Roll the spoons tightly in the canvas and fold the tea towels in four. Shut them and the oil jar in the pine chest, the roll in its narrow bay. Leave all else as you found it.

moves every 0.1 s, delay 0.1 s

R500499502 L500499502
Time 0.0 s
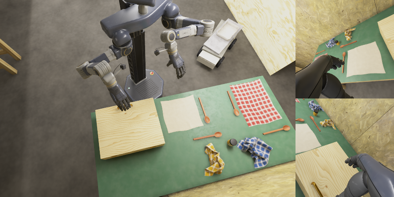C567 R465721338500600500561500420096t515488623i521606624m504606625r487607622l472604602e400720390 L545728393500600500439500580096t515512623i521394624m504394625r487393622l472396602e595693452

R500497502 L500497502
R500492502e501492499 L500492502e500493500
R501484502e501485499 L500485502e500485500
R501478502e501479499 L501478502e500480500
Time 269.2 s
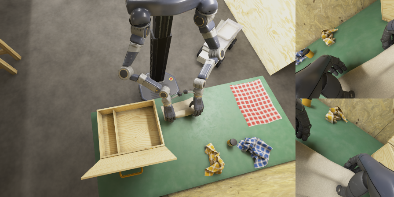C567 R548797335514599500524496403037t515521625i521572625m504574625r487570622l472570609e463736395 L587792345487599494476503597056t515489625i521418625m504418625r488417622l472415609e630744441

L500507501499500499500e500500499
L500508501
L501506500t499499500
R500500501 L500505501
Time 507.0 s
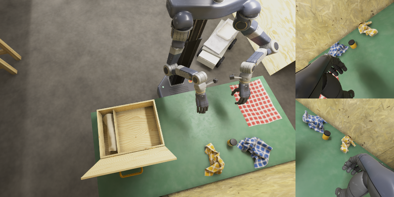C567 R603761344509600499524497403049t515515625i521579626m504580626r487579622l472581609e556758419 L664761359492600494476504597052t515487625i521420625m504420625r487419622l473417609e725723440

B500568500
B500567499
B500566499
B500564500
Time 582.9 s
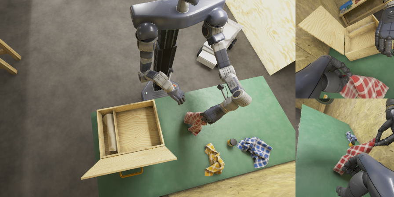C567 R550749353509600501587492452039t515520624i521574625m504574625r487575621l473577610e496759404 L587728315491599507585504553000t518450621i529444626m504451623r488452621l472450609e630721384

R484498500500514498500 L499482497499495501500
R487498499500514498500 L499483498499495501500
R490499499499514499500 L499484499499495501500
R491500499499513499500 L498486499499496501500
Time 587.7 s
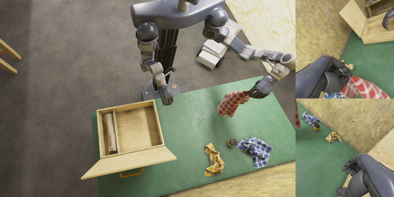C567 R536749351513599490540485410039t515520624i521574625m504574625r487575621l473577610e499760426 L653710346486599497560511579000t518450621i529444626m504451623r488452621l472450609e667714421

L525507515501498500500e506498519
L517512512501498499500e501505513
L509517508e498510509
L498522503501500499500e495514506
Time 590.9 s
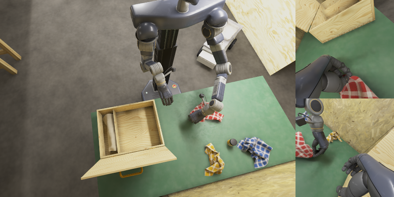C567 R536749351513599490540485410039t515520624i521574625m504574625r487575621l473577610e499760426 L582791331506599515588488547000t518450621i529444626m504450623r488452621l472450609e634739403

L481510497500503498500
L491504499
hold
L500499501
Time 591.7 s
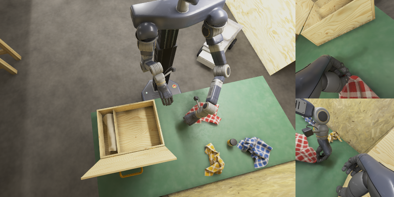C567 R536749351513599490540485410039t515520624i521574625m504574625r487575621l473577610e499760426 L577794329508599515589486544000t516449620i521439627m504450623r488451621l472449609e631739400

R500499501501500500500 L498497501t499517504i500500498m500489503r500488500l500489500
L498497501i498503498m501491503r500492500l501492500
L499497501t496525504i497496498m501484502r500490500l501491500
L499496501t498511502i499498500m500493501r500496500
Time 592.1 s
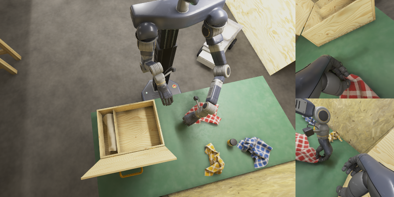C567 R536749351513599491540486410039t515520624i521574625m504574625r487575621l473577610e499760425 L577793329508599515589486544007t516463624i521441625m504442625r488441621l472440609e631738399

L499496501t500510500i500491500m500491500r500491500l500491500
L498496501t501502500i501496501m500498500r500495500l500494500
L498497501t501506500i500492500m500494500r500491500l500491500
R499499502 L499496501t500502500i500497500m500498500r500497500l500496500
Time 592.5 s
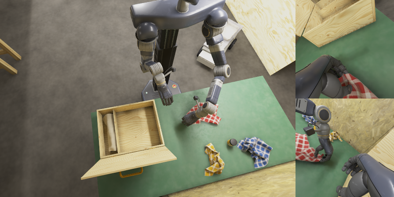C567 R536749351513599491540486410039t515520624i521574625m504574625r487575621l473577610e499760425 L576792329508599515589486544027t515474625i521433626m504433625r488433621l472431609e631738399

R500499502 L501490503500498501500t500504500i500495500m500495500r500496500l500495500
R501499501501500500500 L504484504499495502500m500498500
L506482505499494502500m500497500r500497500
R501500502 L506481505499494502500t500502500i500498500l500498500
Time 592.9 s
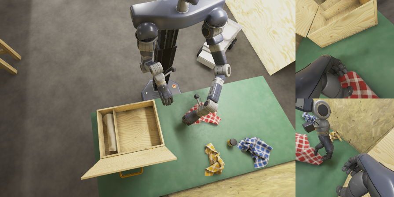C567 R536748351513599492540487409039t515520624i521574625m504574625r487575621l473577610e499760424 L577787330505599515587488548035t515478625i521428626m504428625r487428621l472426609e632739401

R501500502 L506481505499494501500i500499500
L506481505499494501500t500502500i500499500m500499500r500499500
R501500501500501500500 L506481505500494502500t500501500
R501500501 L506481505500494502500t500501500i500499500m500499500r500499500l500499500e508499505
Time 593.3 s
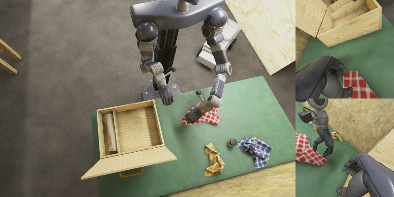C567 R537749351513599492540487409039t515520624i521574625m504574625r487575621l473577610e498760424 L580778332501599514582491557039t515480625i521427626m504426625r487426621l472424609e636740405

R501499501501500501500 L505482505499494501500e508498505
R502499501501500501500 L507482506499494501500
R509500502501501500500 L518482512499491501500
R516501504501502500500 L529483518498488501500
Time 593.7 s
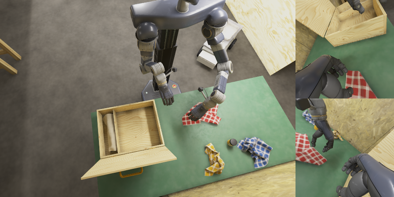C567 R538749351512599493539489409039t515520624i521574625m504574625r487575621l473577610e498760422 L583771334498599512576493564040t515480625i521426626m504426626r487425621l472423609e638740407

R519500505501501501500 L535484522498486501500
R519500505502501501500 L536484523499486501500
R519501504 L535484522499487500500
R519501503501502500500 L534484521499487500500e504507527
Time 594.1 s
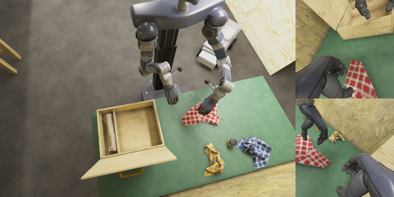C567 R547749353511599495538491408039t515520624i521574625m504574625r487575621l473577610e497760415 L600763344494600508560497580040t515480625i521426626m504426626r487425621l472423609e641746425

R519501504502502501500 L534484521499486500500e503506526
R519500504 L534484522499486501500e500505525
R519500504502501500500 L535484522499487501500
R519501504502501500500 L535485522499487500500
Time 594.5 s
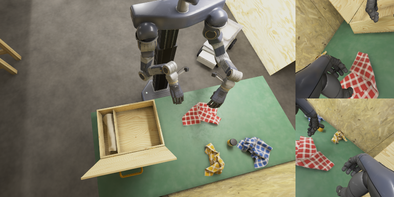C567 R554749354510599497536494407039t515520624i521574625m504574625r487575621l473577610e498760408 L613757352492600505544499590040t515480625i521426626m504426626r487425621l472423609e641748434

R522501504501501500500e505496475 L533489521499487500500
R525501504501501501500e507494473 L532494519500488500500
R526500503501501501500 L532497518501488500500
R527500504502501500500 L533498518501488499500
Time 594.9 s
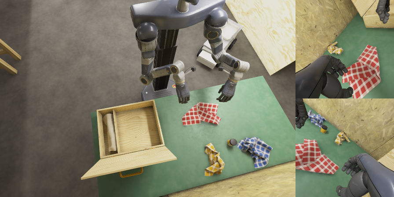C567 R566750356509600499534497406039t515520624i521574625m504574625r487575621l473577610e502757396 L630753361491600502523500597040t515480625i521426626m504426626r487425621l472423609e638751444

R527501505 L532498519500488499500
R526501504501501500500 L532497519500488500500
R526500504501501500500 L532497519500488500500
R526500504501501500500 L532497519500487500500e500500511
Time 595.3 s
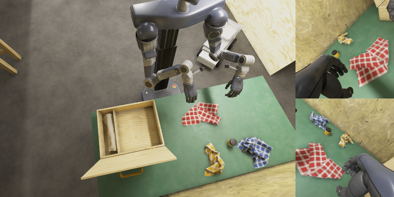C567 R577751357508600501533499405039t515520624i521574625m504574625r487575621l473577610e507755389 L642752368491600500507501600040t515480625i521426626m504426626r487425621l472423609e635752448

R526501504501501500500 L532497518501487499500e502499510
R524500504 L530497517501489499500e501498508
R515500503501500500500 L518498511500493500500e500499505
hold
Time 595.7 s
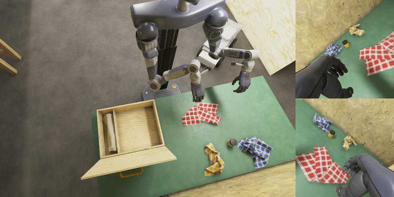C567 R589751359508600503532500405039t515520624i521574625m504574625r487575621l473577610e516750383 L657751376491600499489500599040t515480625i521426626m504426626r487425621l472423609e635752453

hold
R497499500
hold
hold
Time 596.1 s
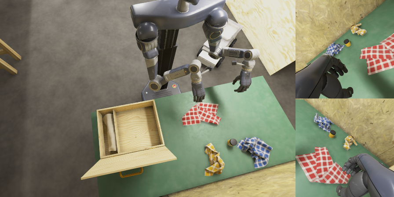C567 R588751359508600503532501405039t515520624i521574625m504574625r487575621l473577610e516750383 L656751376491600499489500599040t515480625i521426626m504426626r487425621l472423609e635752453

R499499501
R498499500
L498499500
hold
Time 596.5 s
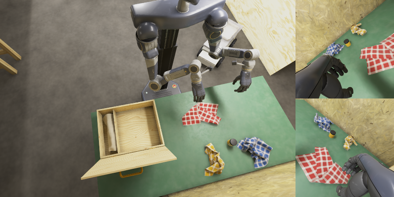C567 R588751358508600503532501405039t515520624i521574625m504574625r487575621l473577610e516751383 L656751376491600499489500599040t515480625i521426626m504426626r487425621l472423609e635752453

hold
hold
B501503500
B502512500
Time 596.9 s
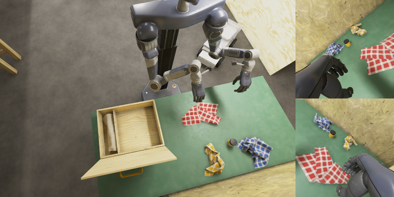C567 R588751358508600503532501405039t515520624i521574625m504574625r487575621l473577610e516751383 L656751376491600499489500599040t515480625i521426626m504426626r487425621l472423609e635752453

B505526499
B507538499
B509547499
B510552499
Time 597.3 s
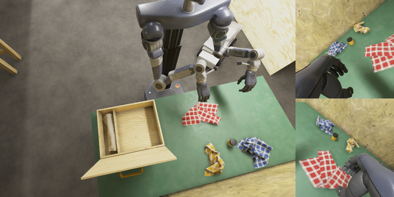C567 R603751359508600503531501405039t515520624i521574625m504574625r487575621l473577610e531750384 L671751376491600499489500599040t515480625i521426626m504426626r487425621l472423609e650752454

B511553498
B510550498
B508543499
B506533499
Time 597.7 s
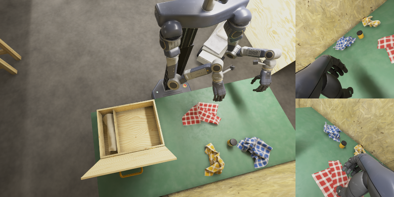C567 R626751360508600503531501405039t515520624i521574625m504574625r487575621l473577610e553751386 L694752377490600499489500599040t515480625i521426626m504426626r487425621l472423609e673752455

B504521499
B502509500
hold
hold
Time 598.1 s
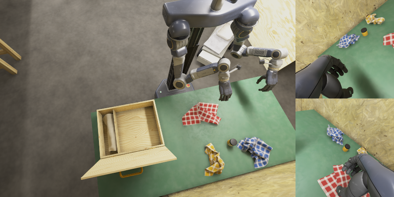C567 R631751361508600503531501405039t515520624i521574625m504574625r487575621l473577610e558751386 L699751378491600499489500599040t515480625i521426626m504426626r487425621l472423609e678752455

hold
hold
L503501502500500500500
L501500501
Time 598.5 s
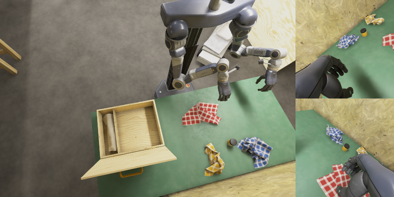C567 R631751361508600503531501405039t515520624i521574625m504574625r487575621l473577610e559750386 L699751378491600499490500599040t515480625i521426626m504426626r487425621l472423609e678752455

hold
hold
hold
R499501498500496500500t500501500r500498500l500498500 L493502499500499500500t500499500i500501500m500501500r500503500l500503500
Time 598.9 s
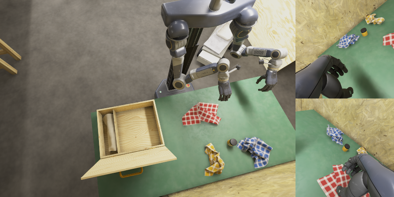C567 R631751361508600503531501405039t515520624i521574625m504574625r487575621l473577610e559751386 L699751378491600499490500599040t515480625i521426626m504426626r487425621l472423609e678752455

R500503494499492500500t501506500i500497500m500499500 L488505498500497500500t501492499i500504499m500502499
R499505490499488500500t500502500i500498500m500498500 L481509496500496499500t500498500i500503500m500503500
R499507487499485500500t501507499i500496500 L475511494500495499500t501491498i500505499m500503499
R498508486499484500500t500498500i500499500 L473511494500495499500t500502500i500500501m500501500
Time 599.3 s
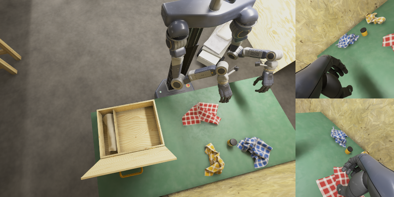C567 R631753357507600503547500412034t515523624i521572625m504572625r488573621l473575610e555752386 L692755376492600499484500599032t515476624i521429625m504429625r487428621l472426609e670756454

R499508486499483499500 L473512494499495499500i500499500
R500508486499483499500i500501500 L474512494499495499500
R500507486499483500500 L474512494500495499500
R499507487499483500500 L474512494500495499500
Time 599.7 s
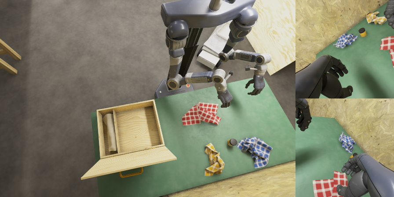C567 R631757351506600504565499424035t515522624i521572625m504572625r488573621l473575610e551752387 L682760373493600497477501597034t515477624i521429625m504429625r487428621l472426609e658759452

R499507487499484500500 L473513494500494499500
R499508486499484500500 L473512494500494499500
R499508486499483500500 L474512494500495499500e447494495
R500508487499483500500 L474513494500495499500e448491498
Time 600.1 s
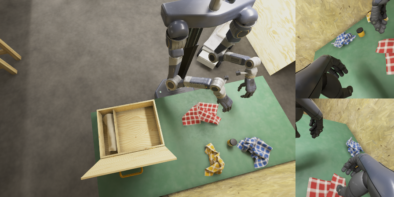C567 R631760345505600504582499443035t515521624i521572625m504572625r488573621l473575610e548752385 L671765370494600497469501595034t515477624i521429625m504429625r487428621l472426609e638760450

R501509488499483500500 L475513494500494499500
R503511489500483499500 L475514494500495499500t500495500i500502500m500501500
R504513490500483499500 L477514493500495499500t500501500i500499500m500499500
R506516492499483500500 L477514493500495499500t500495499i500503500m500501500
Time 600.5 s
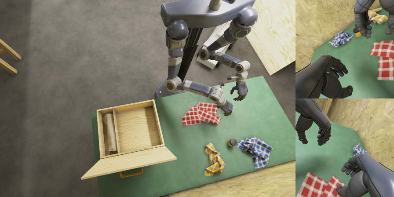C567 R632766339504600505595498469035t515521624i521572625m504572625r488573621l473575610e547749380 L659772366496600497461501592031t515475624i521429625m504429625r487428621l472426609e615754452

R507517494499484500500 L477515492500496499500t500502500i500500501m500500501e478489507
R508519495500483499500 L477515492500496499500i500501500
R508519495500483499500 L478515492500496499500i500499500
R508519495499483499500 L478514491500496499500
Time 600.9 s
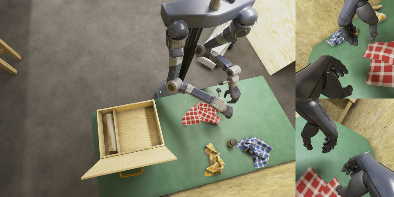C567 R636774336503600506600497494035t515521624i521572625m504572625r488573621l473575610e549745375 L649779362498600497455502589032t515477624i521430625m504429626r487428621l472426609e607750455

R508519495499483499500 L478515492500496499500m500500499
R509520495500483500500 L478515492500496499500
R508519495500484500500 L478514492500496499500
R507515496500487499500 L482511493500497499500
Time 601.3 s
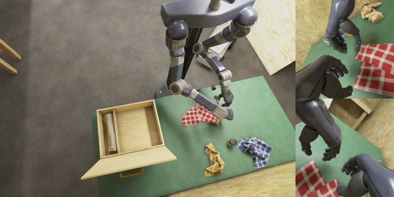C567 R639783333502600506598497520035t515521624i521572625m504572625r488573621l473575610e555740370 L640786358500600497450502586033t515477624i521429625m504429625r487428621l472426609e602746455

R505511498499491499500 L487508496500498500500e491494498
R502505500499495500500 L494504499
hold
hold
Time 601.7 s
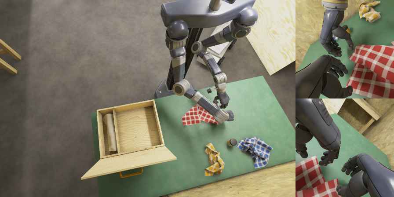C567 R641786332502600506596497528035t515521624i521572625m504572625r488573621l473575610e558738368 L636788356500600497448502585033t515477624i521429625m504429625r487428621l472426609e600745455

R500500501
hold
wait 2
R500499502
L501500501
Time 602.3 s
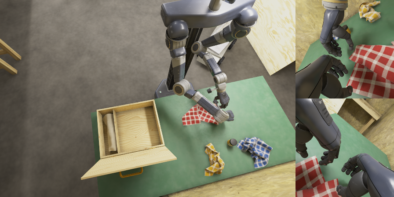C567 R641786332502600506596497528035t515521624i521572625m504572625r488573621l473575610e558738368 L636788356500600497448502585033t515477624i521429625m504429625r487428621l472426609e600745455

hold
hold
hold
R500503501t500501500l500499500 L500502502
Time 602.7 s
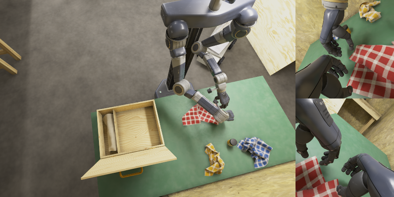C567 R641786332502600506596497528035t515521624i521572625m504572625r488573621l473575610e558738368 L636788356500600497448502585033t515477624i521429625m504429625r487428621l472426609e600745455

R499507501i500499500r500499500l500498500 L500505502
R499508502500500499500t500505499i500497499m500499500 L500507501499500499500
R499508501t500501500i500498500m500498500r500498500 L500507501
R498508501t500506499i500497500 L500507501
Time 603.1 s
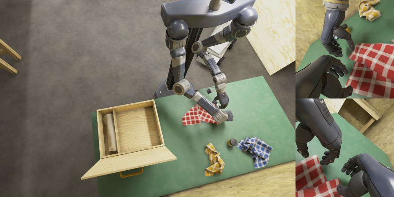C567 R641789332503600506596496528032t515524624i521570625m504572625r488572621l473574610e558739369 L636790356500600497448503585033t515477624i521429625m504429625r487428621l472426609e600745456

R498508501t500500501i500500501l500499500 L500507501
R498509501t500505500i500498500m500499500 L500507501
R499509502t500498500i500499500m500500501r500499500l500498500 L501507501
R499508502t500499500i500500499m500499500 L501507501
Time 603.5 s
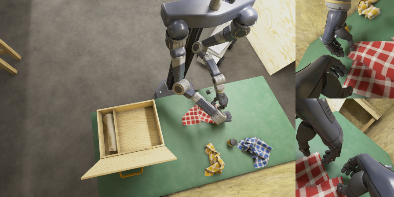C567 R640793332503600506596496528027t515527624i521569626m504570625r488571621l472573610e558739370 L637794356500600497448503585033t515477624i521429625m504429625r487428621l472426609e601745456

R499508501i499500500m500498500r500498500 L500507502
R498508501i500501500r500499500 L500506501
R498507501i500500501m500499500 L500506501
R499504501500500499500
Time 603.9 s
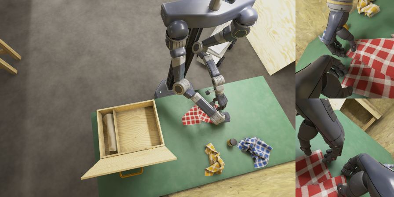C567 R639797332502600506596496528028t515525624i521569625m504568625r488569621l472571610e558740370 L637797356500600497448503585033t515477624i521429625m504429625r487428621l472426609e602746457

Ri500499500 L500501501
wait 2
R500500501
R500501501 L500500501
R500502501t500501500 L500501501
R500503501
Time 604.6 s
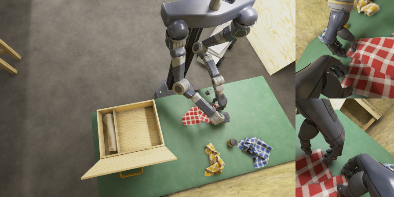C567 R639797332503600506596495528028t515525624i521568625m504568625r488569621l472571610e558740371 L637798357500600497448503585033t515477624i521429625m504429625r487428621l472426609e602746457

L500501501
R500503502
Ri500499500r500498500l500497500 Li500501500r500503500l500503500
Rt500507499i500496499m500498499r500493500l500493500 Lt500495499i500504499m500501500r500506500l500506500
Rt501513497i500493498m500496499r500494500 L500502501t500499500i500501500r500501500l500501500
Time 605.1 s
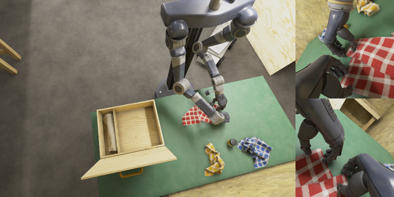C567 R639798332503600506596495528028t515525624i521568625m504568625r488569621l472571610e558740371 L637798357500600497448503585033t515477624i521429625m504429625r487429621l472427609e602746456

Rt501517496i500491498m500495499 Lt500493499i500504499r500504500l500504500
R500503502t501516495i500492498m500495499r500498500l500498500 Lt500500501i500501501m500502501r500499500l500499500
Ri500494499m500496499r500497500l500497500 L501501501t501492499i500504499m500502500r500504500l500504500
R500501501t500502500i500498500r500497500l500497500 Lt502480494i499511497m500506498r500503500
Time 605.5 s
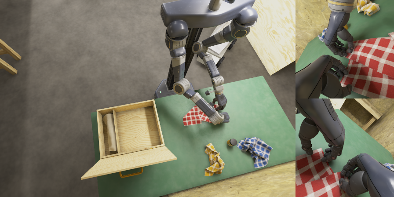C567 R639798333503600506596495528002t516543620i521557623m504563624r488562621l472564610e559740371 L637798357500600497448503585027t515473624i521433625m504431625r487433621l472431609e602746457

R499502501t499495503i500501501m500499501r500497500l500497500 L500501501t503473490i499515495m500508497r500505500l500505500
Rt499493503i500502501r500497500l500497500 Lt501485495i500508498m500506498
R499502501t499494502 L500500501t498518506i501490503m500497502r500496500l501496500
Rt500495502i500502501r500498500l500498500 L500501500t498519506i501491503m500496502r500496500l501496500
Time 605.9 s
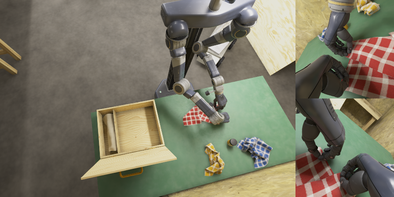C567 R640798333504600506596495528003t516541621i521557624m504561624r488558621l472560610e558740371 L637798357500600497448503585000t517454618i521443623m504438623r487437622l472435609e602746457

Rt500494502i500503501m500501501r500501500l500501500 L500501500t499516505m500497502r500497500
Rt499492502i500504501m500502501r500504500l500504500 Lt499505502m500498501r500502500l500503500
Rt499491502i500505501m500503501r500506500l500506500 Lt500498500i500501500m500501500r500506500l500506500
Rt499490503m500503502 Lt501492498i500504499m500502499
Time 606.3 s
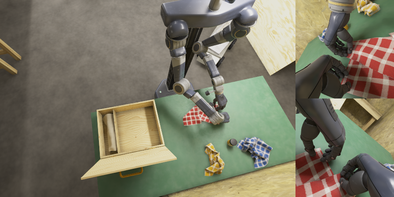C567 R640798333504600506596494528005t516539622i521559624m504560624r488560621l472562610e559740371 L637798356501600496448504585017t515466623i521435625m504434625r487435622l473433610e602746457

Rt499489503i500504501m500503502 Lt501489497i499507498m500503499
Rt499492503r500498500l500498500 L500502501t501488496i499507498m500503499
Rt500500501i500498500m500501501r500495500l500495500 Lt502482493i499510497m500505499
R498503501t501506499i500494499m500499500r500495500 L500502501t501487494r500501500l500501500
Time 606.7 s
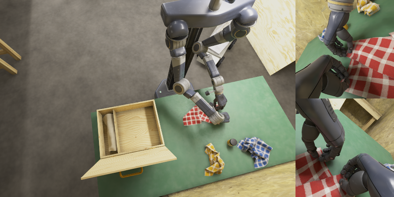C567 R640798333504600506596494528009t515537623i521563625m504561624r488563621l472565610e559740371 L637798356501600496448503585002t516456620i520441623m504437624r487439622l473437609e602746457

R498502501t501508497i500493498r500496500l500496500 Lt501491497i500507498r500502500l500502500
R499502501t500504499i500496499m500498500r500497500 Lt500499500i500504499r500503500l500503500
Rt500499500i500499500l500498500 Lt500503502i500502500m500500501
R500502501t499495502i500502501m500501501 Lt500505503i500501501r500502500l500502500
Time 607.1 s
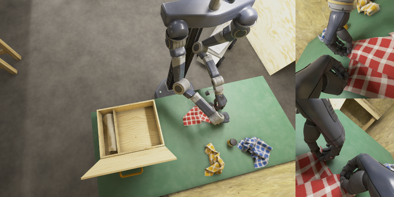C567 R639798333504600506596495528000t516544621i521557624m504559624r488557622l472559610e558740371 L637799356501600496448504585000t516451619i521442623m504441623r487441622l473439609e602746457

R499503501t499495502 Lt500507503i500499501m500499501
Rt499495502l500499500 Lr500502500l500502500
Ri500502501r500499500 Lt500505502m500499501
hold
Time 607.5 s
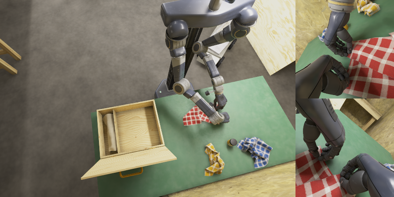C567 R640798333504600506596494528001t516541622i521557624m504559624r488556622l472558610e559740371 L637798356501600496448504585001t516458622i520443624m504441624r487444622l473442609e602746457

Rt499494502r500501500l500501500 Lt500504501i500498501r500499500l500499500
Rt499497502i500499501m500498501r500496500l500495500 Lt500502502i501500501m500502501r500504500l500505500
R499502501t499498502i500497501r500495500l500494500 Li501501501m500503501r500505500
Rt499499502m500497501l500494499 Lt499501502i500502501m500503501l500506500
Rt499501501i500495500m500496500r500495500l500495499 L499502502t499499501i500503501m500504501r500505500l500506500
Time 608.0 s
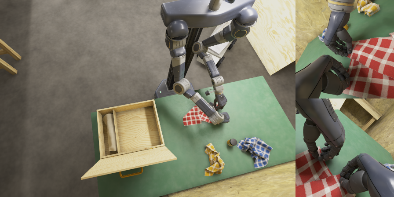C567 R640798333504600506596495528000t516541623i521556626m504557625r488552622l472553610e559740371 L637798356501600496448504585000t516458624i521444625m504443625r487448622l472446610e602746457

Rt499502501i500494500m500496501r500496500 Lt499498501i500504500m500504500r500505500
Rt499503500i500494499m500496500 Lt500497501i500506500m500505500
Rt499504500i500493498m500496500r500498500 Lt500496500i500506499m500505500
R499503501m500495500 Li500507499m500505500
